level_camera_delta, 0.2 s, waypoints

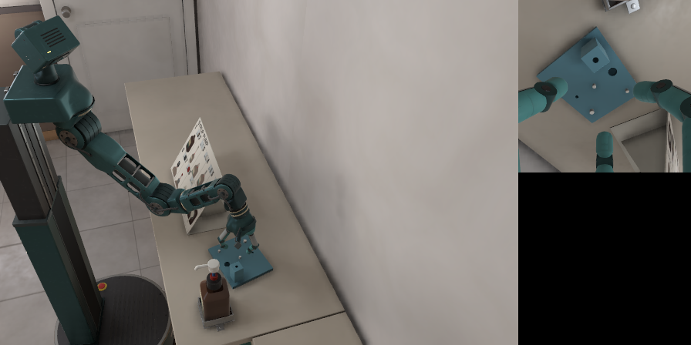R -33 1173 990, -12 99 12, -81 -17 57, 69, tips 0 -49 153, 35 20 153, -34 20 153. Base. Camera 1377, 2 66 75, 100 -3 0

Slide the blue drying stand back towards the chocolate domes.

R494573492502490502480t500512500i488493498m510494498 B500500500
